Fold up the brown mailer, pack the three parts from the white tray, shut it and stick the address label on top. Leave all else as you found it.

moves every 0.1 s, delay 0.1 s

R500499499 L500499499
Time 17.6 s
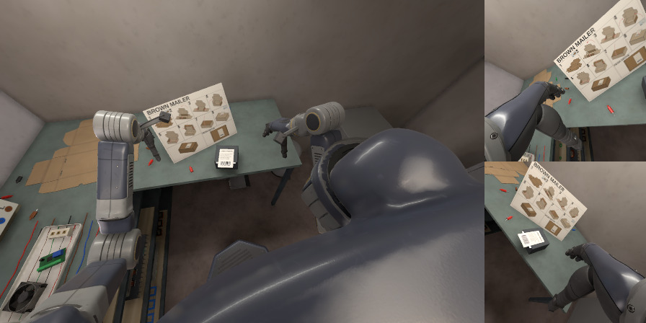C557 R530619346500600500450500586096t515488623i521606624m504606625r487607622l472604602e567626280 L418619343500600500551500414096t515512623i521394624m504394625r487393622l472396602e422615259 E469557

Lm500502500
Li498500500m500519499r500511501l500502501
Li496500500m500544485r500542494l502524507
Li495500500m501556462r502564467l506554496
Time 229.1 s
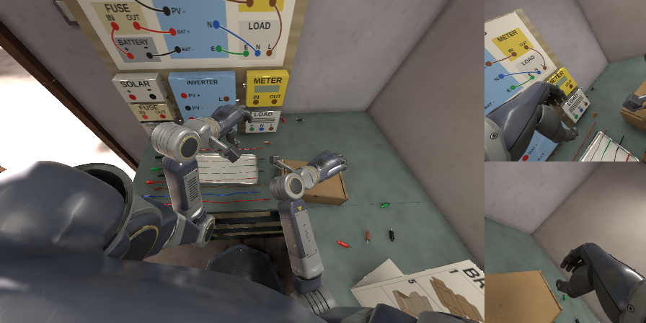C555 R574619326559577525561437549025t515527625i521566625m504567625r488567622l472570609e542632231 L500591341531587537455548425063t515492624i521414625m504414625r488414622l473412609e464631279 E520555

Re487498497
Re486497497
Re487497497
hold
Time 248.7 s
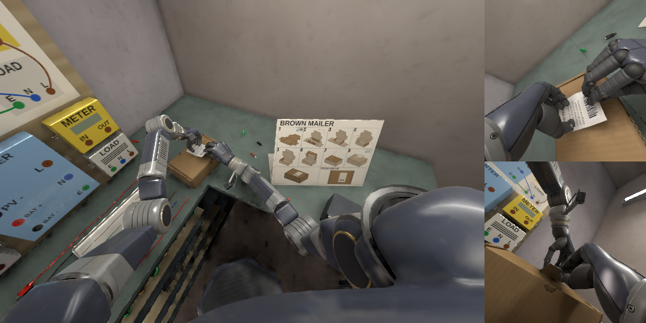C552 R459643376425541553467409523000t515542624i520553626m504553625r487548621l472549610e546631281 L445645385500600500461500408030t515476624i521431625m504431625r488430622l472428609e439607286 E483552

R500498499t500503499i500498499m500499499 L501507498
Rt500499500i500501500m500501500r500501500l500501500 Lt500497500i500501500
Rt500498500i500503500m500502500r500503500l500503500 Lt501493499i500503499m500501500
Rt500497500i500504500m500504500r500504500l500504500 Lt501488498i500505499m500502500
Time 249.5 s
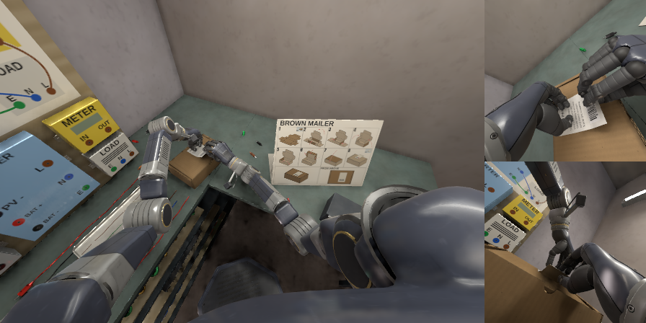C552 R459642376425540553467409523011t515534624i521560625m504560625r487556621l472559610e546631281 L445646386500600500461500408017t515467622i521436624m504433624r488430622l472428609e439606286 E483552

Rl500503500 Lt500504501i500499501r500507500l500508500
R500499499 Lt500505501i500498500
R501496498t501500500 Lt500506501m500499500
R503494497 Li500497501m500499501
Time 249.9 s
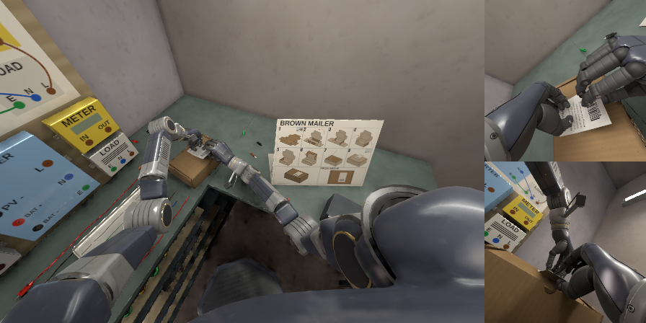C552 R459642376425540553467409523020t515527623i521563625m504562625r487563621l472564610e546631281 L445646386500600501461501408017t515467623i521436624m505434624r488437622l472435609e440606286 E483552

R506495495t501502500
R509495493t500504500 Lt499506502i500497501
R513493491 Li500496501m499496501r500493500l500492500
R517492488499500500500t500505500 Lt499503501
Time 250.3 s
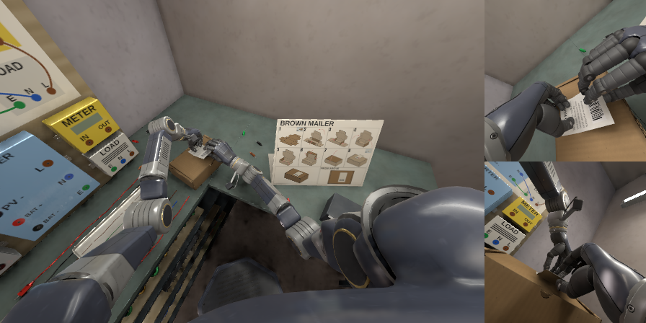C552 R461640374425540553467409523020t516527624i521563625m504562625r487563621l472564610e547631279 L445646386500600501461501408022t516472624i521435625m505434624r488437622l472436609e440607286 E483552

R522489486498500498500t500505500 Li500497500
R525486484498500496500t499500500i500505500m500505500r500506500l500506500
R528482489497500495500t499496499i500507500m500507500r500507500l500507500 L500502496
R528481495495499493500 L503498494
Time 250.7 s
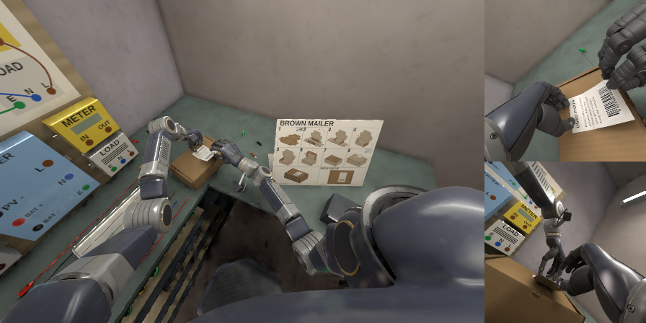C552 R471635368427545552463411525020t515530625i521565625m504565625r487566622l472567610e551633269 L445646386500600500462500408026t516473624i521433625m504431625r488430622l472428609e439606287 E483552

R529480498494499491500e501501492 L513497489
R528482497494500492500t500498500e500500495 L521498484t500502500i500499500
R517489497496500495500 L516503487
R506496498 L507506494
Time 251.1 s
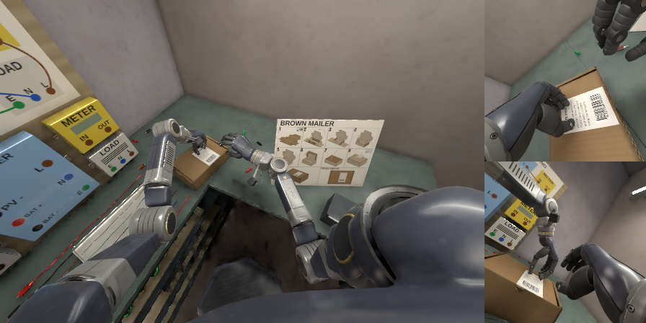C552 R484628367433557548454418532030t515525624i521569625m504569625r487570622l472571610e552634264 L451646380500600500461500408029t515475624i521431625m504431625r488430622l472428609e442611283 E483552

L501506498
L501505498
L502501497
L505497495m501499501
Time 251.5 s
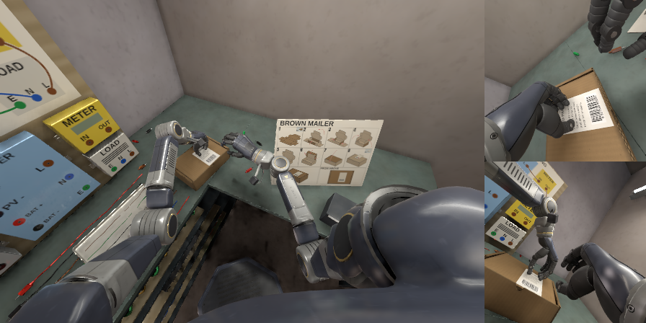C552 R484628367433558547453418533030t515524624i521569625m504569625r487570622l472571610e552634264 L452646380500600500462500408029t514476624i521431625m503431625r488430622l472428609e443612282 E483552

L513497489
L520498485
L516504488
R500499499 L507508494
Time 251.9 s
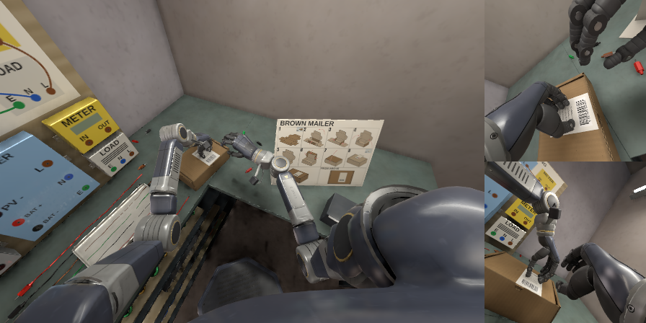C552 R484628367433557547453418533030t515524624i521569625m504569625r487570622l472571610e552634264 L459646375500600500461500408030t515476624i521431625m504430625r488430622l472428609e445616278 E483552

hold
hold
L500498498m500499500
L500488497
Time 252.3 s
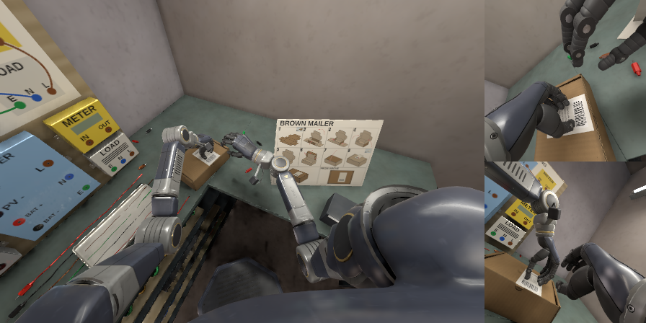C552 R484628367433557547453418533030t515524624i521569625m504569625r487570622l472571610e552634265 L459646375500600500462500408030t515476624i521431625m504431625r488430622l472428609e445616278 E483552

L497473494
L493463487
L486465479
L479473473
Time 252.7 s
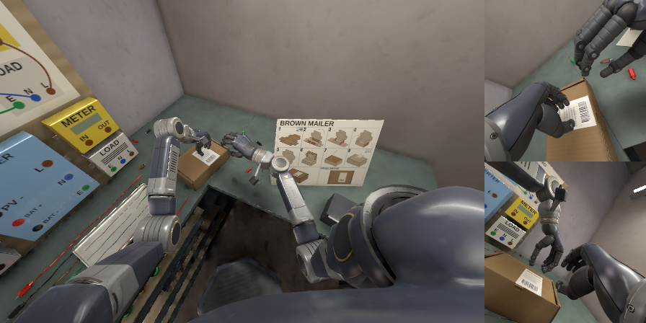C552 R484628367433558547453418533030t515524624i521569625m504569625r487570622l472571610e552634264 L457634371500600500461500408030t515476624i521431625m504430625r488430622l472428609e444615278 E483552

L475478470m500501500
L477481471
L485489482
hold
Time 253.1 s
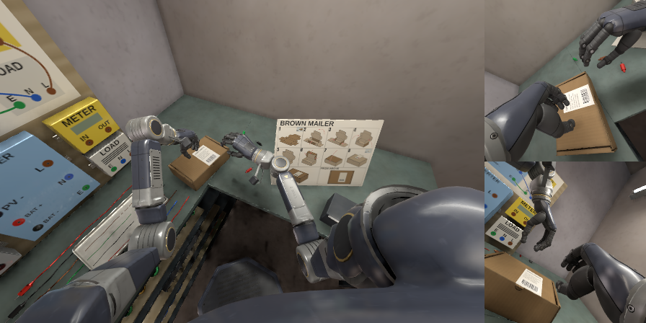C552 R484628367433558547453418533030t515524624i521569625m504569625r487570622l472571610e552634264 L448625360500600500462500408030t515476624i521431625m504431625r488430622l472428609e441618275 E483552

L500500499
hold
L503501501
L515512510500501500500
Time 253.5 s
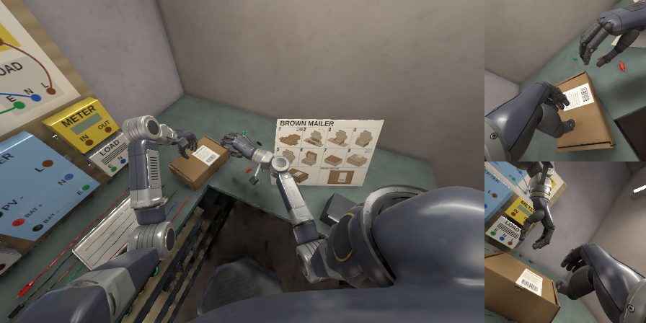C552 R484628367433558547453418533030t515524624i521569625m504569625r487570622l472571610e552634264 L447625359500600500461500408030t515476624i521431625m504431625r488430622l472428609e440618274 E483552

L529524519500502500500
L534529523501502500500
L533530523501502500500
L523530515
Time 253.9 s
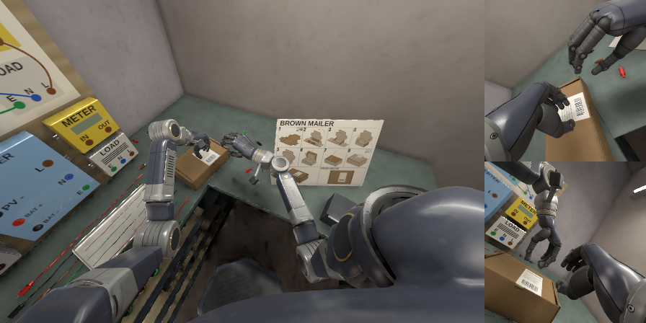C552 R484628367433558547453418533030t515524624i521569625m504569625r487570622l472571610e552634264 L460636368500600499459500409030t515476624i521431625m504431625r488430622l472428609e444618275 E483552

L512529507
L505523501501500500500
L501514499
L500506499
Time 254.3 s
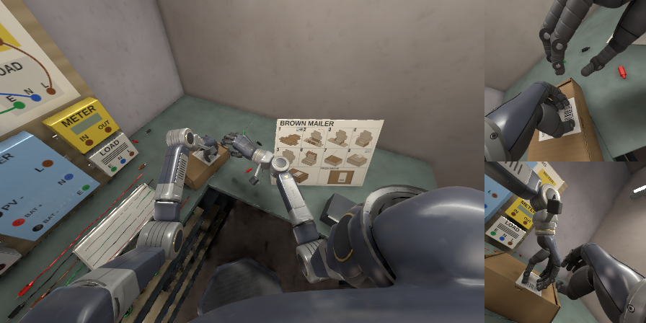C552 R484628367433558547453418533030t515524624i521569625m504569625r487570622l472571610e552634264 L465647371500600500458500409030t515476624i521431625m504432625r488430622l472428609e446618275 E483552

L500505498m500499501
L500498499
L499487498m499498501
L494470493
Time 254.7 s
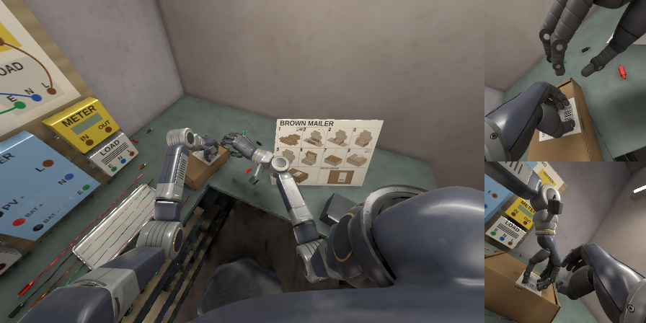C552 R484628367433558547453418533030t515524624i521569625m504569625r487570622l472571610e552634264 L465646371500600500458499409030t515476624i521431625m504431625r488430622l472428609e446618275 E483552

L488459486m500499500
L481463476m500501499
L474472470
L470478467m500501500
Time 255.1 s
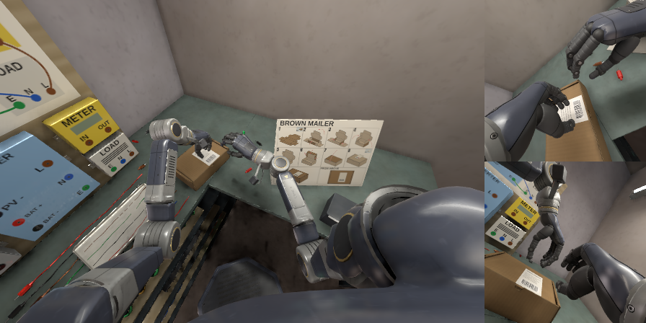C552 R484628367433557547453418533030t515524624i521569625m504569625r487570622l472571610e552634264 L458631364500600501458500409030t515476624i521431625m504430625r488430622l472428609e444618275 E483552

L468480466
L468481465e493505492
L470482467
L482489479
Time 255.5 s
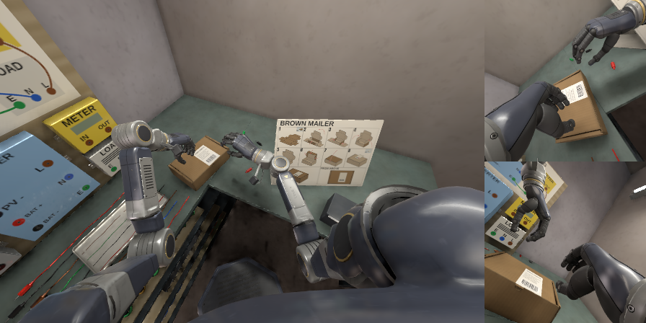C552 R484628367433558547453418533030t515524624i521569625m504569625r487570622l472571610e552634264 L445622349500600501458501409030t515476624i521431625m504431625r488430622l472428609e440621270 E483552

L494497492
hold
hold
hold
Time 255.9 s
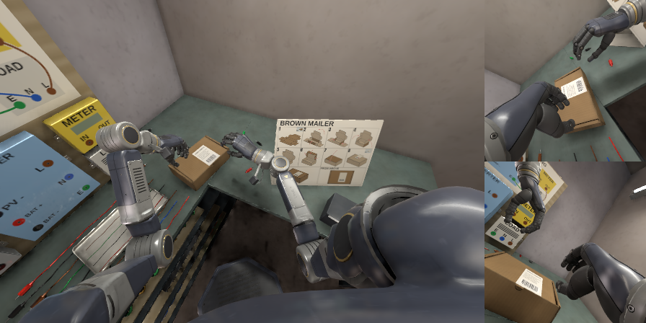C552 R484628367433558547453418533030t515524624i521569625m504569625r487570622l472571610e552634264 L442620346500600500458500409030t515476624i521431625m504431625r488430622l472428609e439622270 E483552

hold
hold
hold
hold
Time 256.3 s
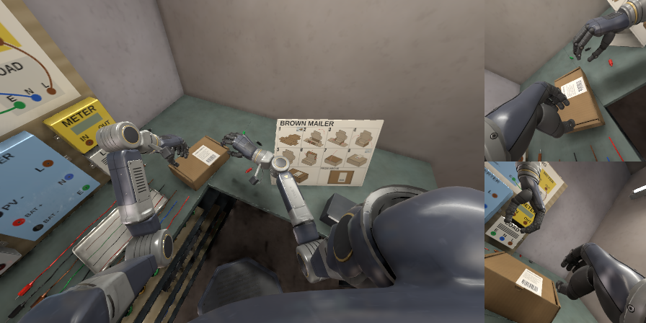C552 R484628367433558547453418533030t515524624i521569625m504569625r487570622l472571610e552634264 L442620346500600500458500409030t515476624i521431625m504431625r488430622l472428609e439622270 E483552

hold
hold
hold
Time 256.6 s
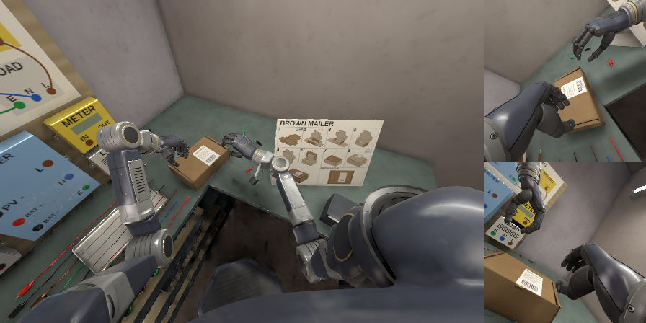C552 R484628367433558547453418533030t515524624i521569625m504569625r487570622l472571610e552634264 L442620346500600500458500409030t515476624i521431625m504431625r488430622l472428609e439622270 E483552

hold
hold
hold
hold
hold
hold
hold
L500499499
done
